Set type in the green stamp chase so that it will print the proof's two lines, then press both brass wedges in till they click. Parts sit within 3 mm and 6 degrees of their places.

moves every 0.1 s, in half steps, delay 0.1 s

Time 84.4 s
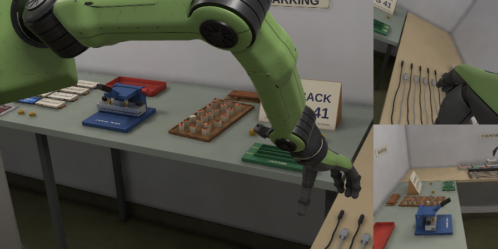C524 R553646476500600500582500557096t515488623i521606624m504606625r487607622e507539427

hold
Rm500498500
Ri498500500m500481499r500489501
Ri496500500m500456485r500458494
Ri495500500m502446462r502437467
Rm502461457r503451448
Ri498500500m502484470r502480459
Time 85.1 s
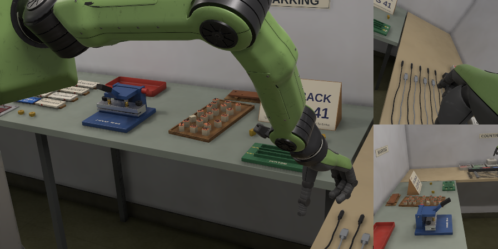C524 R553646476500600500582500557076t515488623i517605624m505552598r489549601e507539427

Rr501497481
Rm500499494r500499493
Rm500500496r500500494
R497504495502508499500m500500497r500501496
R491508487506518500500
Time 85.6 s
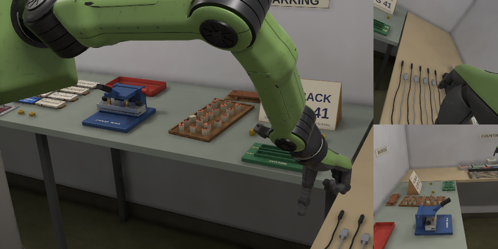C524 R553646476500600500583500556072t515488623i515606624m506544575r490540566e506540427

R481514476511532499500
R473518468513544497500
R469522463516552496500
R467522462516556496500
R464520463518558496500
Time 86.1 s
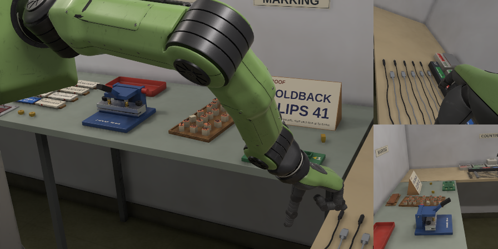C524 R548651469504599510597493524072t515488623i515606624m506544574r490540566e499548417

R464518465516558496500
R464518465515556498500
R466518466515556498500
R465518468515558498500
R465516470515558498500
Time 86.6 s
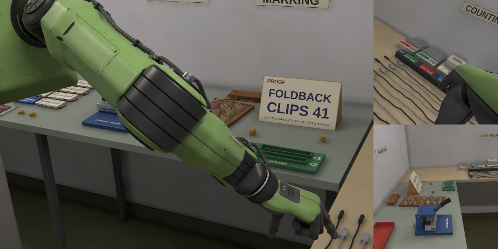C524 R539656461515597520596491472072t515488623i515606624m506544574r490540566e483565406

R465516470513558497500
R465516470513558497500
R464518472511556499500
R465518476511556499500
R470516482508548500500
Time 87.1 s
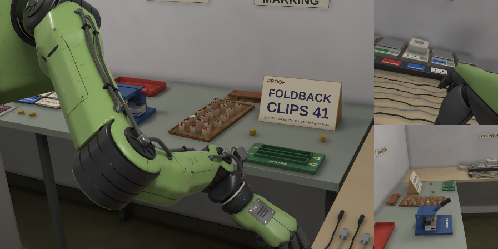C524 R530660452528594520565496424072t515488623i515606624m506544574r490540566e464586404

R475512485506538500500
R486506492504524499500
hold
R500500500
hold
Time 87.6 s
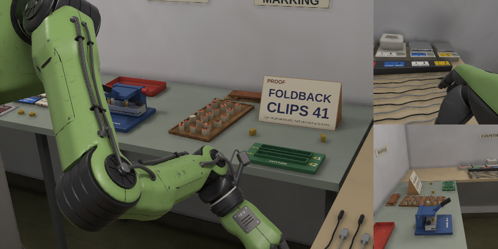C524 R526662450532593518550499413072t515488623i515606624m506544574r490540566e459593406

hold
B500500503
B500500510
B500500520
R501500502 B500500531
B500500542
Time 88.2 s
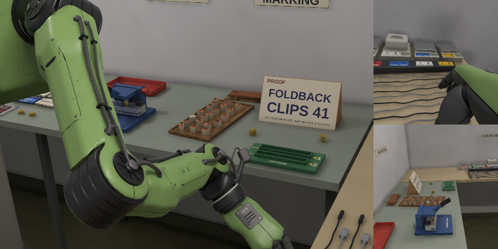C524 R529662456532593519554499416072t515488623i515606624m506544574r490540566e464592409

B500500551
R499500502 B500500559
R499500502 B500500566
B500500572
B500500577
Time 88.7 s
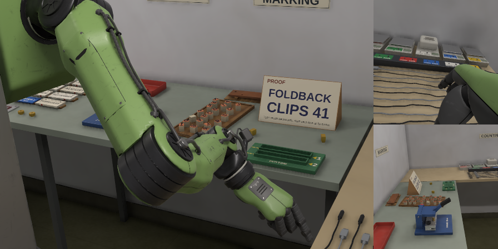C524 R536662485527593526571499429072t515488623i515606624m506544574r490540566e482593425

R499500502 B500500581
B500500583
R499498502 B500500584
B500500584
B500500583
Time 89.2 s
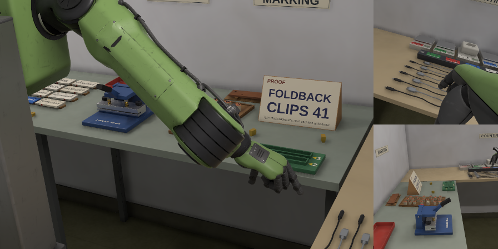C524 R535662526518593532588499453072t515488623i515606624m506544574r490540566e501593453

B500500580
B500500576
B500500570
B500500564
R499500498 B500500557
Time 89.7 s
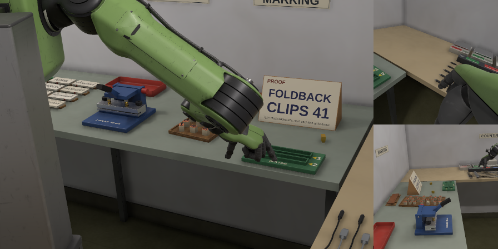C524 R524662561509593536598499478072t515488623i515606624m506544574r490540566e511593481

B500500547
R501500498 B500500538
B500500528
R501500498 B500500518
R501500496
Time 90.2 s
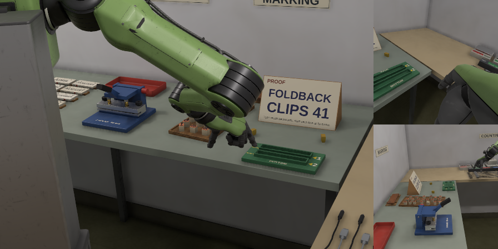C524 R516662576504593536600499491072t515488623i515606624m506544574r490540566e512593494

B505500501
B512500499
B522500499
R498502508498500499500 B531500500
B540500500
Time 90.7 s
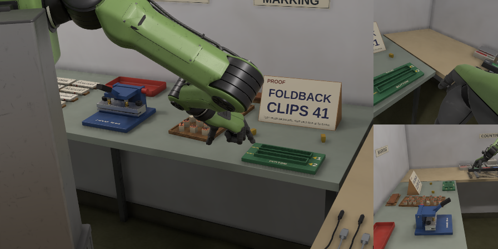C524 R515662581504593537600499491072t515488623i515606624m506544574r490540566e513592500

B548500500
B554500500
B561500500
B566500500
B570500499
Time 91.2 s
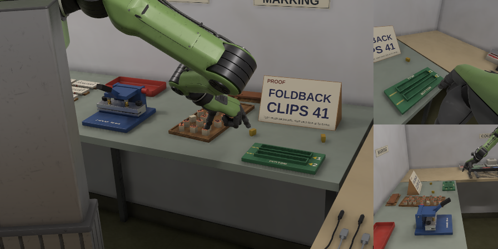C524 R515662612504593536600499491072t515488623i515606624m506544574r490540566e513593532

B571500500
B572500500
B573500500
B573500499
B570500500
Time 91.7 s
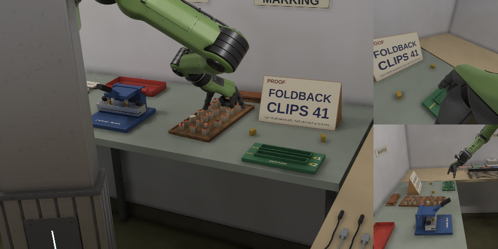C524 R516662650504593536600499491072t515488623i515606624m506544574r490540566e513593570

B567500500
B562500500
B556500500
B549500500
B542500500
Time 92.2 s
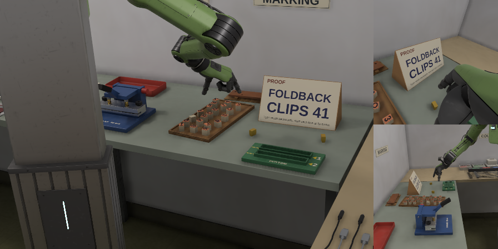C524 R516662681504593536600499491072t515488623i515606624m506544574r490540566e513593601

R501498498 B534500500
B525500500
B516500500
B506500501
B501500510
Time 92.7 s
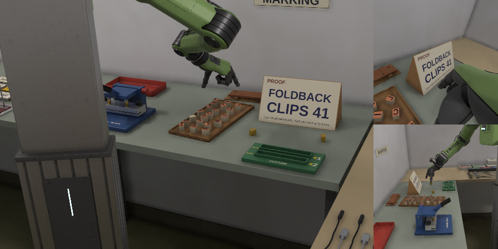C524 R516662693504593536600499491072t515488623i515606624m506544574r490540566e513593613

B499500527
B500500547
R498500508 B500500560
B500500564
B500500560
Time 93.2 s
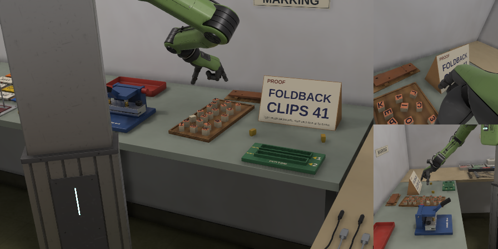C524 R503662711499593536600499507072t515488623i515606624m506544574r490540566e513593631

B500500549
B500500532
R501500496
hold
hold
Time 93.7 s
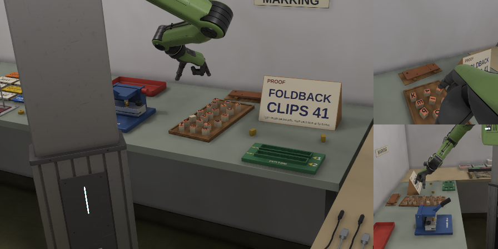C524 R493662720495593536598499517072t515488623i515606624m506544574r490540566e511593642

hold
hold
hold
R500502500
R500512500e500512500
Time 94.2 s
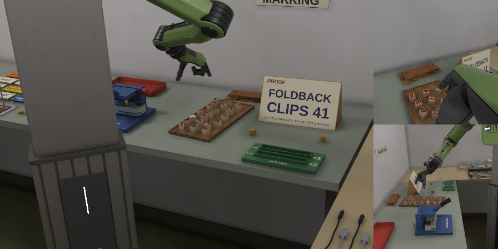C524 R493662720495593536599499517072t515488623i515606624m506544574r490540566e511593641

R500528500e500528500
R498542499e498544499
R498554499e497554497
R498558499e495556497
R500554500e497552497
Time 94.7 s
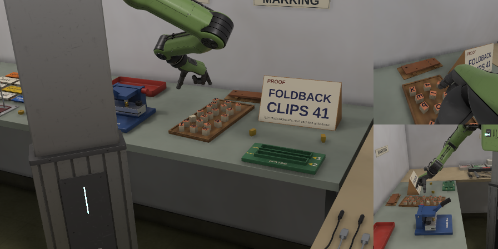C524 R493673720494593536599499517072t515488623i515606624m506544574r490540566e510604641

R498548499e498548499
R498546499e500546500
R498538499e503540503
R500524500e505526503
hold
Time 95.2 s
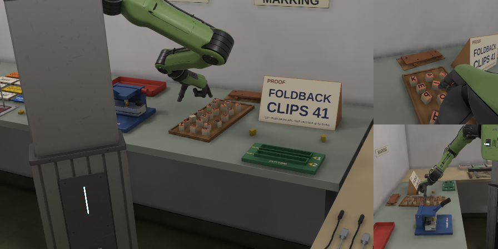C524 R493684720495593536599499517072t515488623i515606624m506544574r490540566e511615642

hold
hold
hold
hold
R494502509500498500500t500507502i500493502
R488502515t500512502i500489502
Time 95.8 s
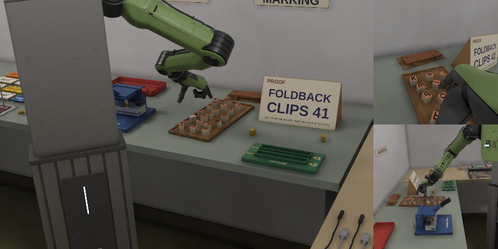C524 R493684720495593536599499517072t515488623i515606624m506544574r490540566e511615642

R490502514500498500500t500511501i500488501
Rt500510500i500489500
Rt500509499i500490499
R500500500500500500500t500510500i500489500
Rt500511500i500488500
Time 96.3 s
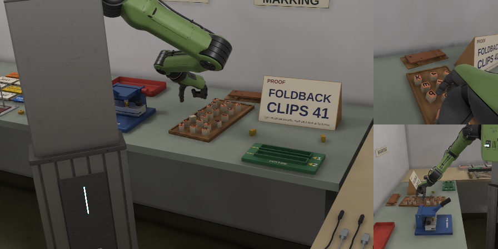C524 R492684722494593535598499518046t515504625i515587625m506544574r490540566e509618642

Rt500511500i500488500
R498498499t500510500i500489500
Rt500509500i500495500
Rt500501499i500496499
Rt501515496i502482495m500500498r500500498
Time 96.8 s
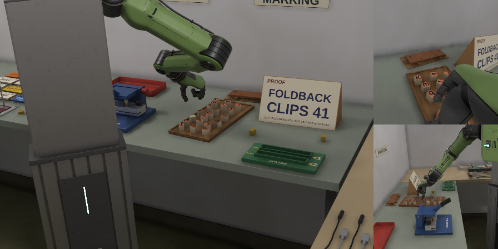C524 R491684722494593535598499518021t515521625i516571625m506544574r490540566e509618642

Rt500501500i500499500m501500500r500499500
Rt501513498i501490498m500500499r500500499
R502502499t499497501i498508502m500500501r500500501
R510512492498502499500
R516520488
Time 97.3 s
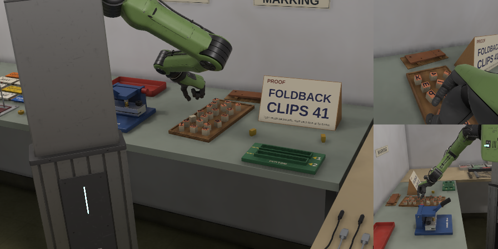C524 R492684722494593535598499518010t516529623i516564624m506544574r490540565e509618641

R519524484496502499500t500497501
R519522484496502499500
R516520486i500501500
R513518489498502499500
R507520496496502499500
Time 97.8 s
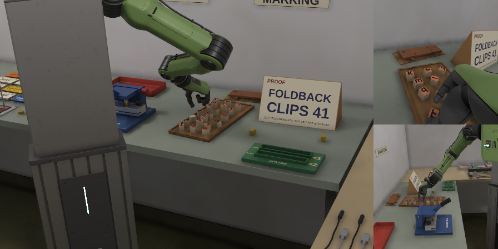C524 R497690718495594533599500517017t515524624i515569625m506544574r490540566e509617639

R502522501494502498500
R499522502492500498500
R499518502492500498500
R500512500
hold
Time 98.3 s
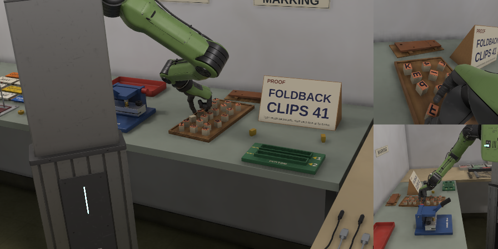C524 R497695718496596528599500516017t515524624i515569625m506544574r490540566e506623639

hold
Rt500506500i500496500
hold
Rt500505500i500496500
Rt500504500i500496500
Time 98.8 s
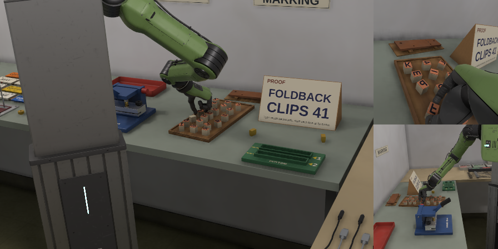C524 R497695718496596527599500516010t515530625i515565625m506544574r490540566e505623639

Rt500504500i500496500
Rt500501500i500498500
Rt500505498i501495498m500500499r500500499
Rt501510497i502490497m500500497r500500497
Rt501511497i502489497
Rt501511497m500500497r500500497
Ri501490497m500500497r500500497
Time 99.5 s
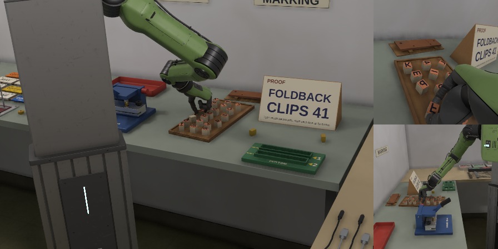C524 R497695718496596527599500516008t515531624i516563625m506544571r490540563e505623639

Rm500500497
Rt501511497m500500497r500500497
R498496499
R499484498504500499500m500500497r500501497
R499470498507500498500
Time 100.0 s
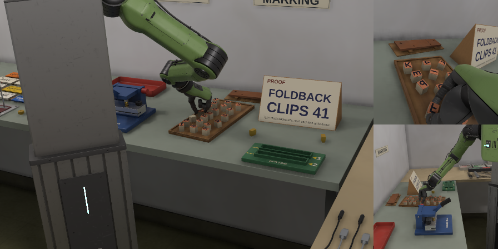C524 R497695718496596527599500515008t515531624i516563625m507544567r490540559e506622639

R502458501509502496500m500500497r500501498
R509454506510508494500
R519464522508520492500
R526478534505530491500m500501499r500502499
R524484533504532493500
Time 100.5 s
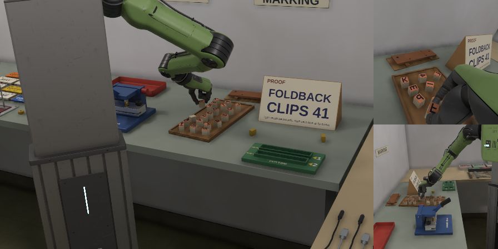C524 R500685721504594535600494506008t515531624i515563625m507544564r490542556e508620643

R518484526503524495500
R509490513503512497500
R503496503501504498500
hold
hold
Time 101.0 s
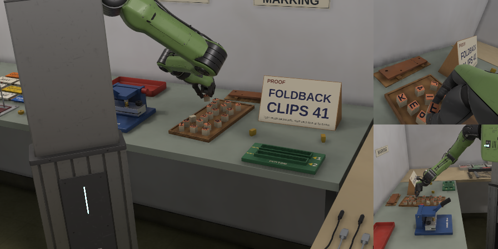C524 R504683725512593535599491491008t515531624i515563625m507545563r490543556e505624646

B500500499
B500500493
B500500482
R500500500 B500500469
R501500498 B500500457
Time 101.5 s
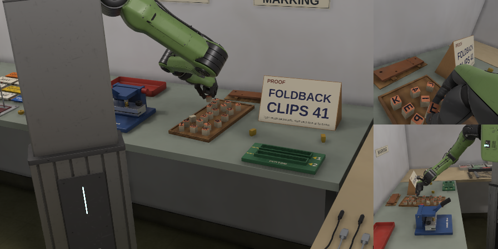C524 R508683720513593534599491487008t515531624i515563625m507545563r490543556e506624642

B500500446
R501500498 B500500436
R501500498 B500500429
B500500424
B500500420
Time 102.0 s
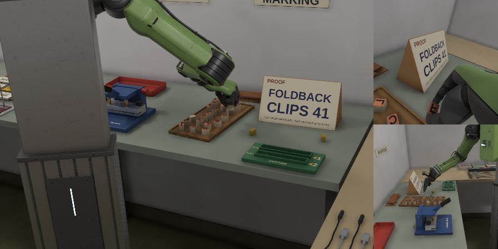C524 R529683693521593530593491465008t515531624i515563625m507545563r490543556e509623617

B500500419
R500500500500502500500 B500500419
B500500421
B500500425
B500500432
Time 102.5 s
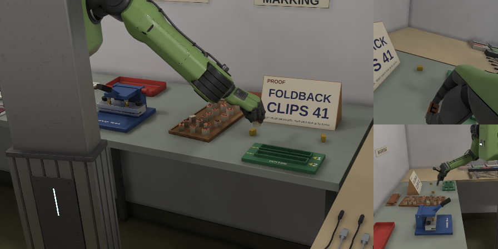C524 R543683657528593524580491441008t515531624i515563625m507545563r490543556e505624592

B500500439
B500500449
R499498502 B500500459
B500500472
B500500484
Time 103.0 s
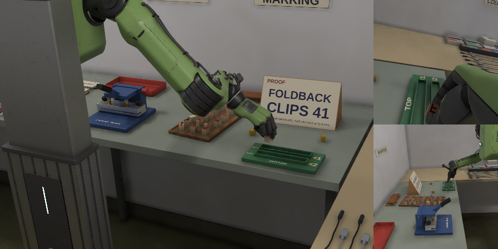C524 R548683628532593518567491426008t515531624i515563625m507545563r490543556e496624569

R499498504
hold
hold
hold
hold
R518498503501512498500
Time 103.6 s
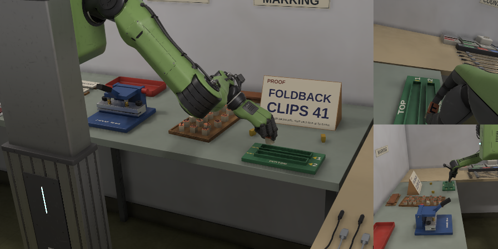C524 R548683627532593518566491426008t515531624i515563625m507545563r490543556e496624569

R538498504499526498500
R559500505499540498500
R570502502499550498500
R573502499500558500500
R568504495499560502500
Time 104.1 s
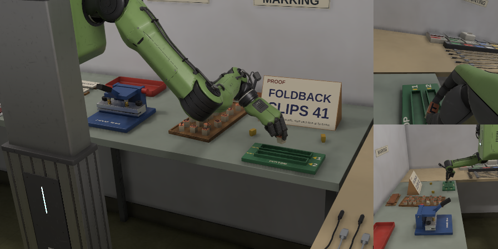C524 R561683628537593506540490409008t515531624i515563625m507545563r490543556e499633586

R558506493501560504500
R550506491500558506500
R542506491502558507500
R534506490503558505500
R523506490503558505500
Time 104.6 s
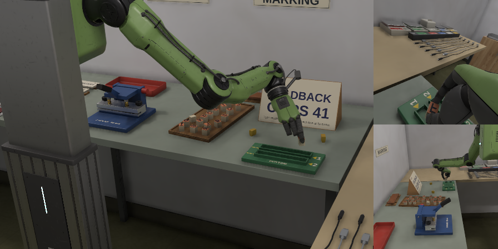C524 R575685625531594489489492401008t515531624i515563625m507545563r490543556e508631612

R513504489503554505500
R507504489503546503500
R500504492502534501500
R497500495500518500500
hold
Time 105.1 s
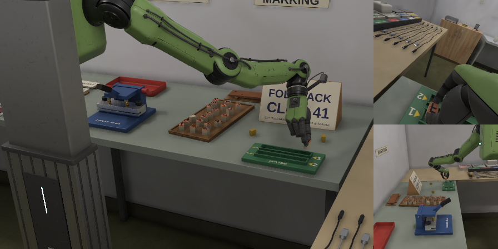C524 R577686623522596482452494412008t515531624i515563625m507545563r490543556e514623626

hold
hold
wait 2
R501500498
Rt502511497
hold
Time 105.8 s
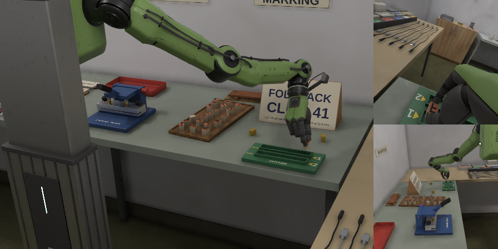C524 R577686623522596481450494413008t515531624i515563625m507545563r490543556e514622626

hold
R498510499
R496518499502500501500
R496522499
R498520499502498499500
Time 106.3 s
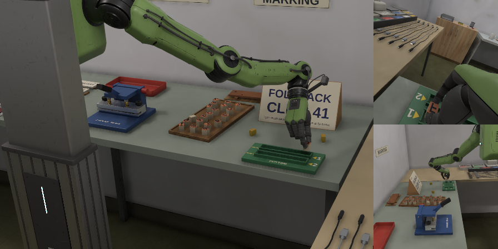C524 R576689622522596482450495413008t516531624i515563625m507545563r490543556e514622627

R500518500502498499500
R501516498
R501512498502500501500
R501512498502500501500
R503508497502500499500
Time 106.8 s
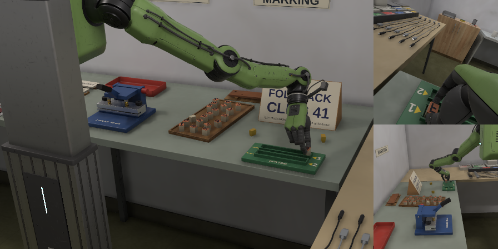C524 R576693622522596484451497413008t516531624i516563625m507545563r490543556e514622628

R505504497
hold
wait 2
Rt500506499i500495499
Rt500499500i500499500
Rt500498500i500501500
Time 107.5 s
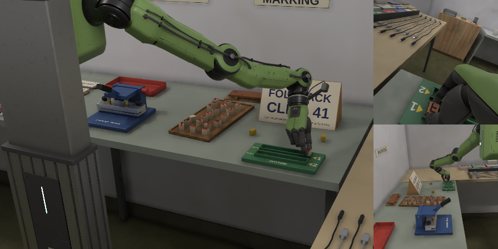C524 R577694621523596485451498413010t516530624i515565625m507545563r490543556e514622628

Rt500497500i500503500
R500502500
hold
Rt500498500m500499504r500498504
Rm500499505r500499505
R500490500t499497500i500502500m500500506r500499505
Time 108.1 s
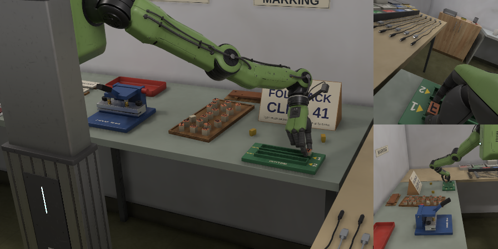C524 R577694621523596485451498413014t516527624i515567625m507544566r490542559e514622628

R500474500496500501500r500499505
R497462505493496502500m499501504r500499505
R487460511492488506500r500499504
R479470515494480509500
R479484515496478514500m500500502
